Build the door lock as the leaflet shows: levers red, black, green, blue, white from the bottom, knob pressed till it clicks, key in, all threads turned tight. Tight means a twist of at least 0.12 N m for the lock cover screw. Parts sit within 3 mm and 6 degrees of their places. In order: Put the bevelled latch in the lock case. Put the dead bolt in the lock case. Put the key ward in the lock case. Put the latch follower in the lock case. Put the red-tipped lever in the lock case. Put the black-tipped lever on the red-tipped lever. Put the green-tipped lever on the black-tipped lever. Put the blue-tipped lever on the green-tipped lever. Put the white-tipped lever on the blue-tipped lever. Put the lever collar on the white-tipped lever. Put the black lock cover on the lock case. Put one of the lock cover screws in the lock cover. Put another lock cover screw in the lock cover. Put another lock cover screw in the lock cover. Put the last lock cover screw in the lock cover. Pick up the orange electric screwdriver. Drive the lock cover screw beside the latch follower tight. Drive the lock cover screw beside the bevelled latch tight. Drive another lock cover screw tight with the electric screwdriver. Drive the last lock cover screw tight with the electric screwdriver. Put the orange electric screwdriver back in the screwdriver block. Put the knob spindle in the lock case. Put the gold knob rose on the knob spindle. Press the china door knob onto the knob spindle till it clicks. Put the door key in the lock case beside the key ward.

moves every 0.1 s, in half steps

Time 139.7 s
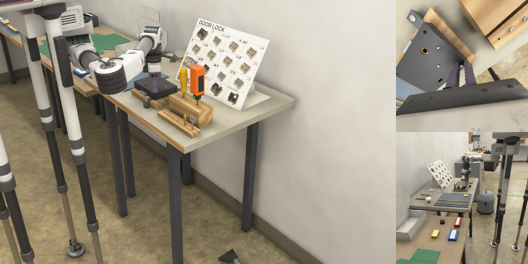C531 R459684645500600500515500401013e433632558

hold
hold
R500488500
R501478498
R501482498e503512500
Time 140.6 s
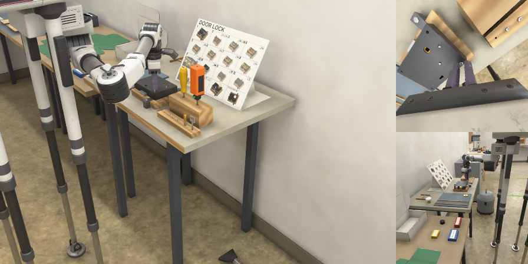C531 R459680644500600500512500401013e434640559

R498490438498540499500
R505498410498556499500e396472452
R520510399500564500500e397534460
R549518404500566500500e435584485
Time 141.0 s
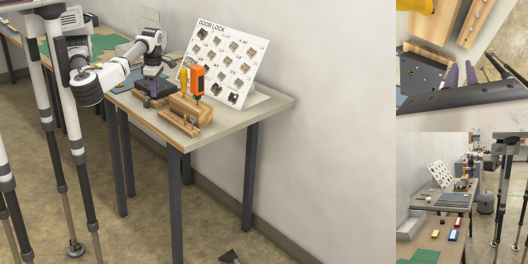C531 R461681625500600500472500404018e415638550

R570522423500562500500e478596506
R570532446499552502500e501568511
R553540465497540500500e503528505
R528536484498522499500e500516503
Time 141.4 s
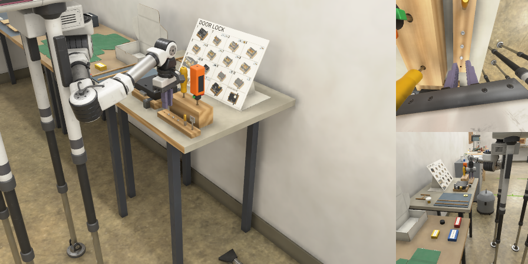C531 R473688614499600500441500419018e413652551

R509524495e496522505
R502514501
hold
hold
hold
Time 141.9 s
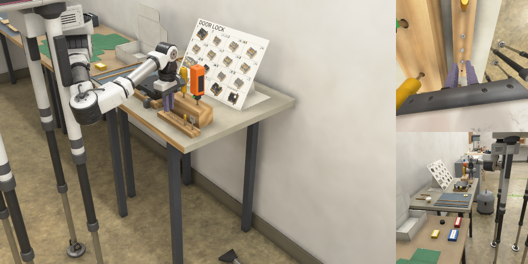C531 R474690614500600500440500420018e412655552

hold
R500514500e499526507
R500526500e497548513
R500528500e495554516
